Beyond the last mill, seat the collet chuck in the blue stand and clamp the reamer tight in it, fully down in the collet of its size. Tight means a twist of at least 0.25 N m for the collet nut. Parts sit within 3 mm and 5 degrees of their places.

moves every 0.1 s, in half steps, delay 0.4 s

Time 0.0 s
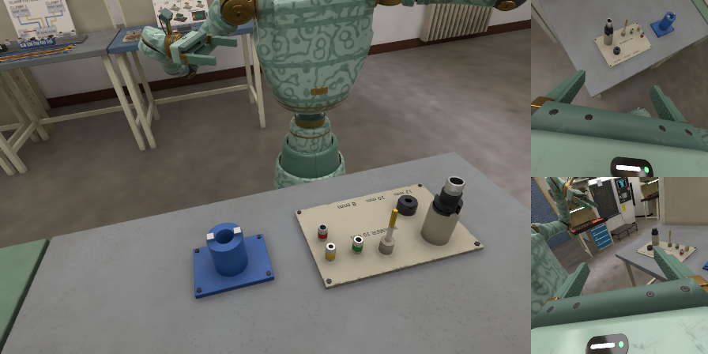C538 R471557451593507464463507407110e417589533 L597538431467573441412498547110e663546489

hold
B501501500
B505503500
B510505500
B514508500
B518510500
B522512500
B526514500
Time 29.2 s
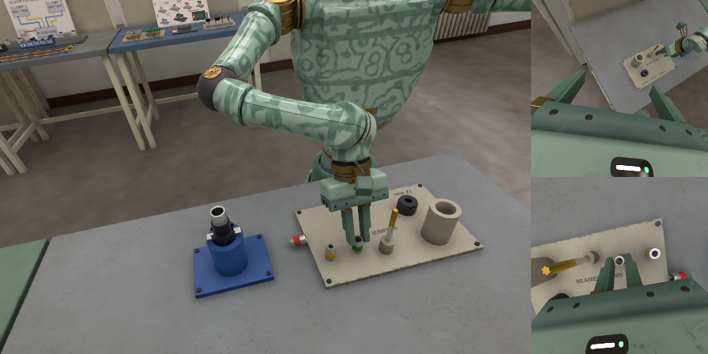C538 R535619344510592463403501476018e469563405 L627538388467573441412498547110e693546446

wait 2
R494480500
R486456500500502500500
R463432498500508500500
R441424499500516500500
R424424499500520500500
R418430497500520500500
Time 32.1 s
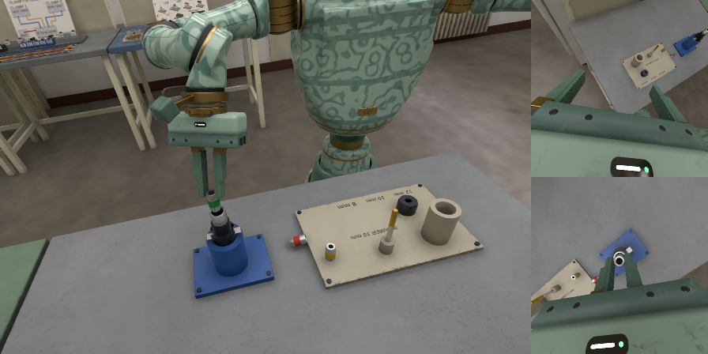C538 R472581341492592462403501523018e441542424 L627538388467573441412498547110e693546446

R500510500
R499512501
R499518501
R500522503
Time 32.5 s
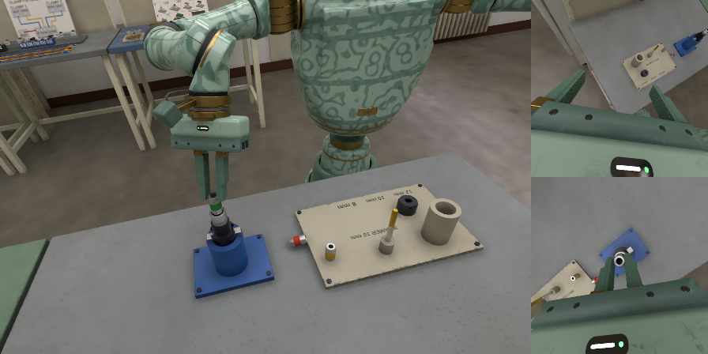C538 R473583341491593463403500524018e441543423 L627538388467573441412498547110e693546446

R501520501
R500514500
R500506500501500501500
hold
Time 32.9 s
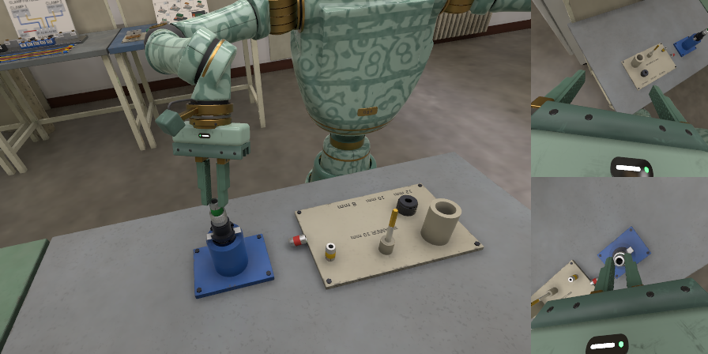C538 R473586341491593463403500524018e441544424 L627538388467573441412498547110e693546446

hold
R499504501500500500524
hold
hold
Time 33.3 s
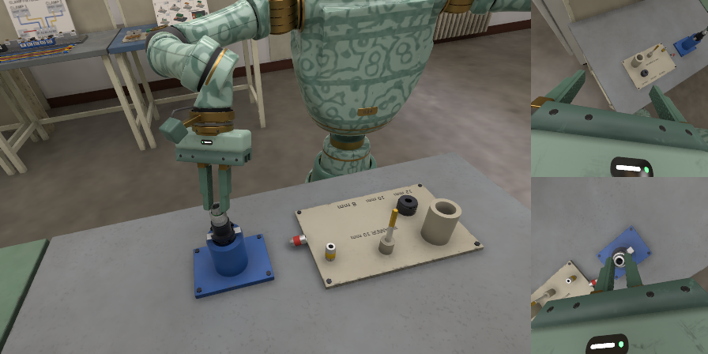C538 R473588341491593463403500524018e441545424 L627538388467573440412498547110e693546446

hold
R503496503
R506482508
R513466515500498500500
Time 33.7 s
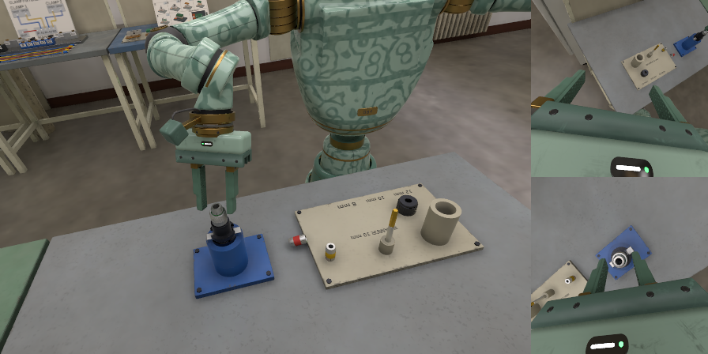C538 R473589341491593463403500524042e441545424 L627538388467573441412498547110e693546446

R542462520500492500500
R570468522500486500500
R593480521500480500500
R602488520500476500494
R604496518501476499500
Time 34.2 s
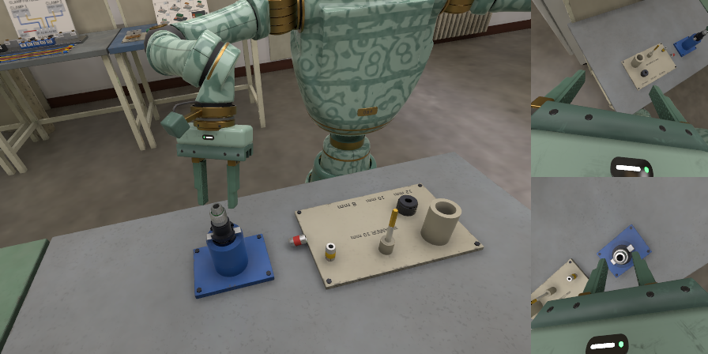C538 R474586342491593463403500523042e441544424 L627538388467573441412498547110e693546446

R604500515501476499500
R607504515500474500500
R605508514500474500500
R602510514500476500500
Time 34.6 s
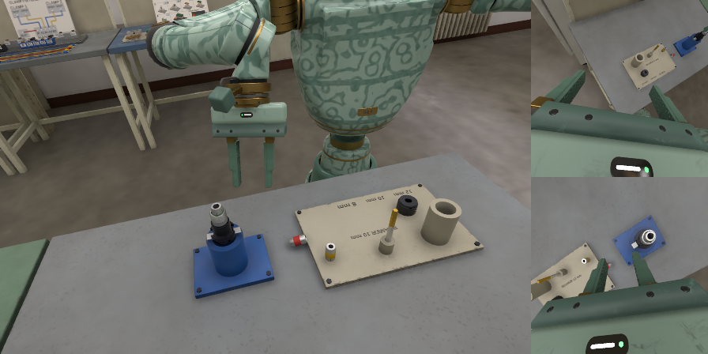C538 R491581347495592462401499510042e444543420 L627538388467573441412498547110e693546446

R604514512501476499500
R602518511500474497500
R599524508499476499500
R591532503499480499500
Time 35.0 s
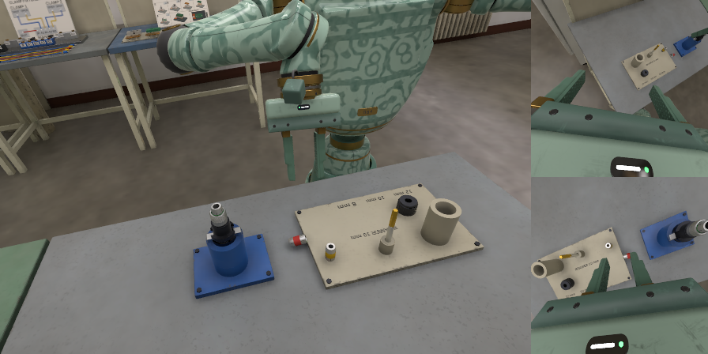C538 R513582350502593462400499492036e453543411 L627538388467573441412498547110e693546445

R579538500500484500500
R549540494500490500500
R521536489
R504522493
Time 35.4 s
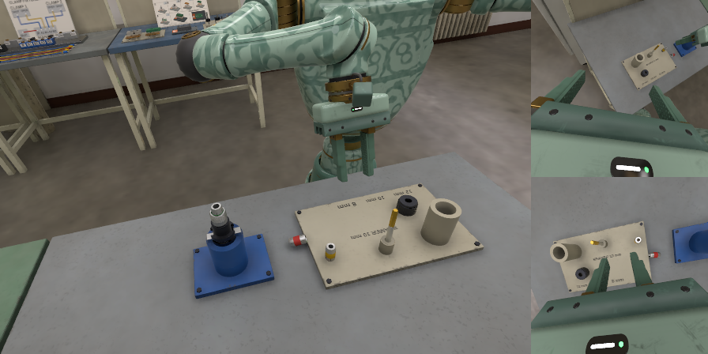C538 R535586352509593463403499474036e464546403 L627538388467573441412498547110e693546445

hold
hold
hold
R501518493
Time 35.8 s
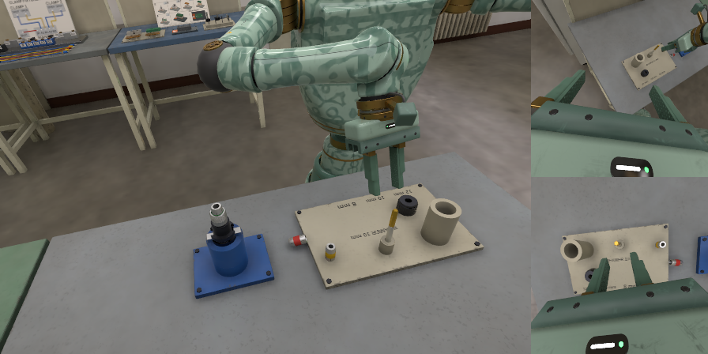C538 R546594351512593464406499467036e473550400 L627538388467573441412498547110e693546445

R504540484
R508562477
R512572473
R511566477499500499500
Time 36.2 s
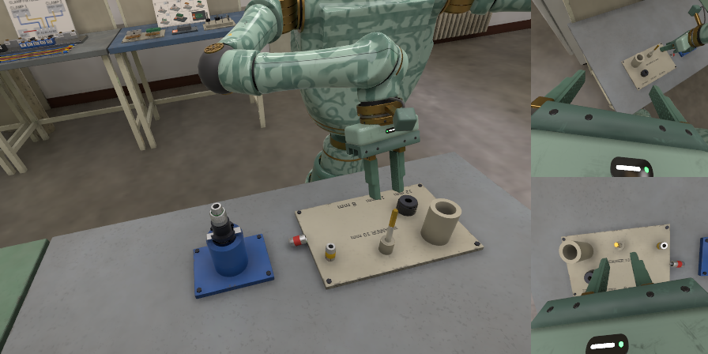C538 R546595350512593464406500467036e473551400 L627538388467573441412498547110e693546446

R507550481
R502532489
R503518494
hold
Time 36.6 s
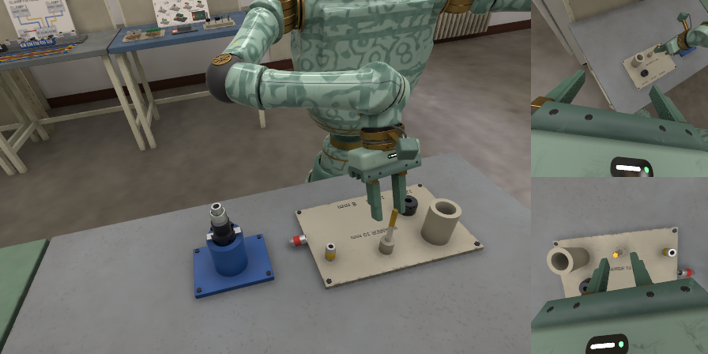C538 R548606346512593465406500467036e477557399 L627538388467573441412498547110e693546446

hold
R500498500
R499500499500500500464
hold
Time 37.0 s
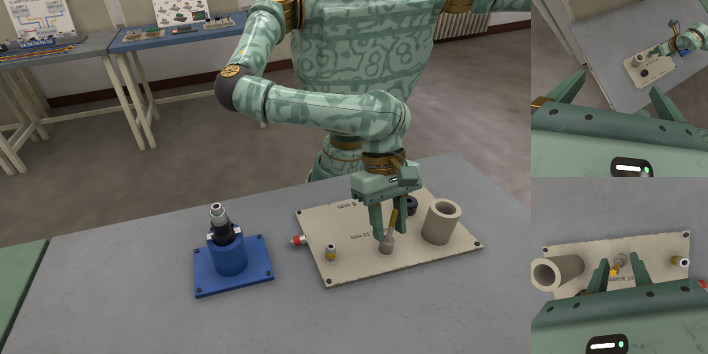C538 R549614343513593464406500467036e479562400 L627538388467573441412498547110e693546446

hold
R499498501
hold
hold
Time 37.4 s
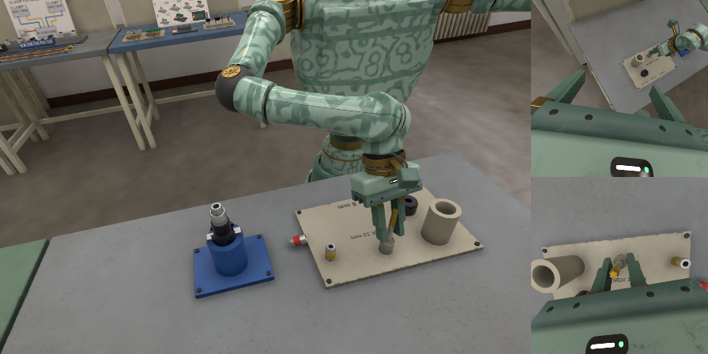C538 R549615343513592464406500467012e480562400 L627538388467573441412498547110e693546446

hold
R499480501
R499462501
R499450501
R497450500
R490446499
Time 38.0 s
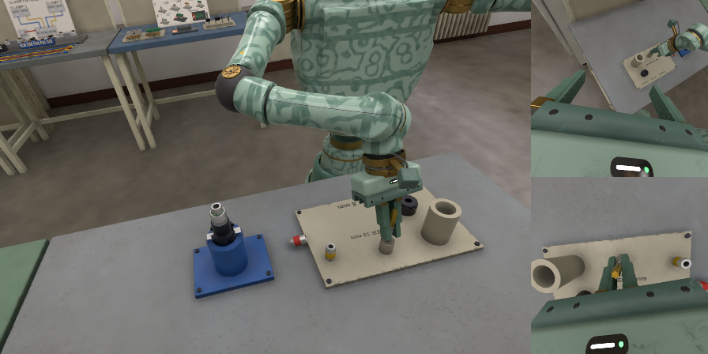C538 R549614343513592464406500467009e480562400 L627538388467573441412498547110e693546446

R479440499500504500500
R450436500500512500500
R425430498500518500500
R407432497500522500500
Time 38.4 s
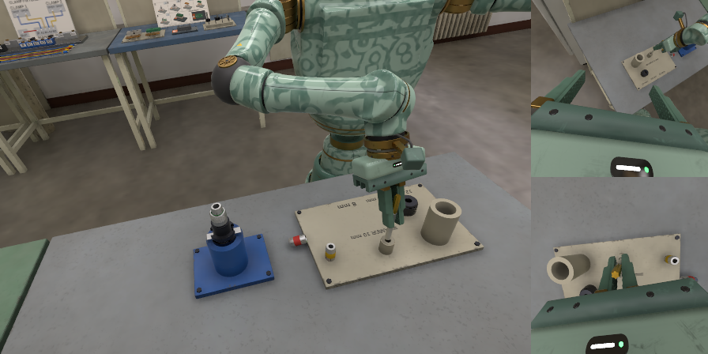C538 R549605343513592464406500467009e479557399 L627538388467573441412498547110e693546446

R398438497501524499500
R395444497501524499500
R394446496501524501500
R394450496501526501500
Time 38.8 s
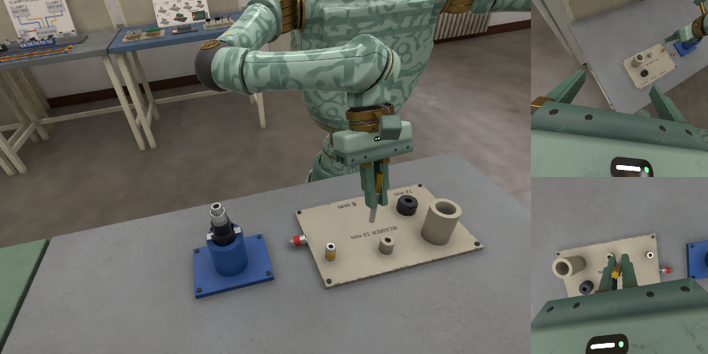C538 R537591342509592462403500476009e472549400 L627538388467573441412498547110e693546446

R391452496500526500500
R388456496500524500500
R388458496500524500500
R390466498500524500500
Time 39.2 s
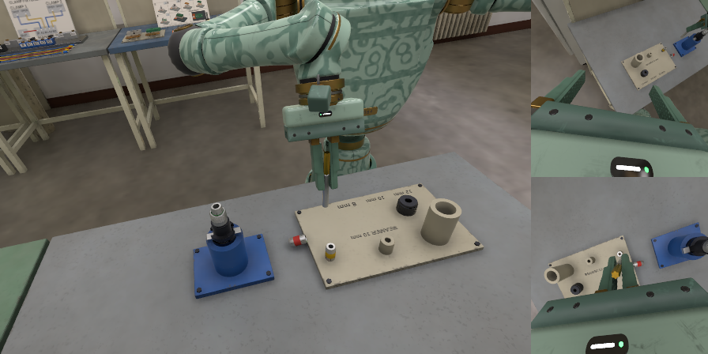C538 R515580341503592462400500493009e459543407 L627538388467573441412498547110e693546446

R390472498499524501500
R398488497500518503500
R416504498501514501500
R452522499
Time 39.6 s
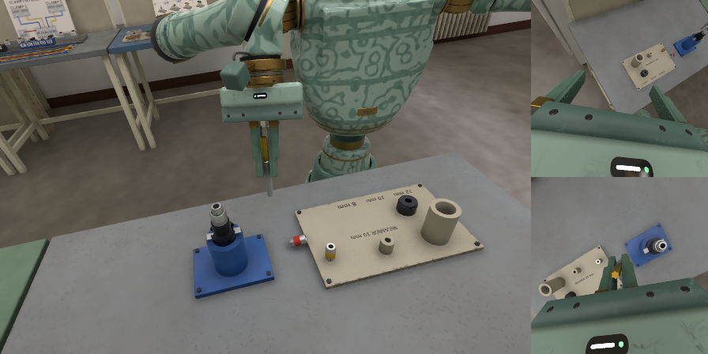C538 R495572340498592462400501508009e450538414 L627538388467573441412498547110e693546446

R480532501
R499524501
hold
hold
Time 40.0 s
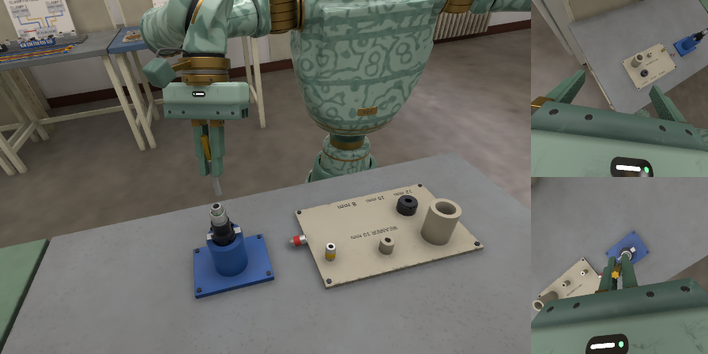C538 R473570339492593463403501523009e444537421 L627538388467573441412498547110e693546446

hold
hold
R500504500
R500508500
R500510500
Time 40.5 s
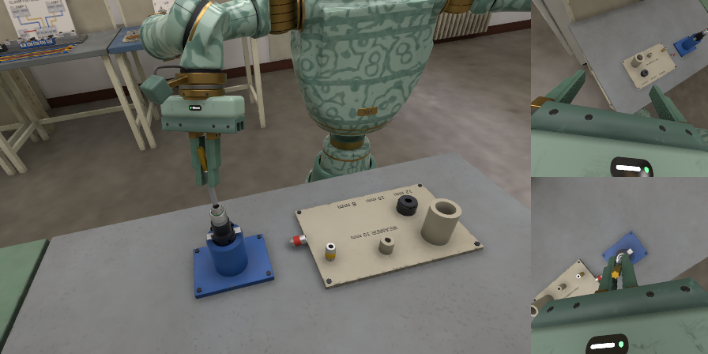C538 R472574339492593463403500523009e442539422 L627538388467573441412498547110e693546446

R500508500
R499508501
R500506503
R500504503
hold
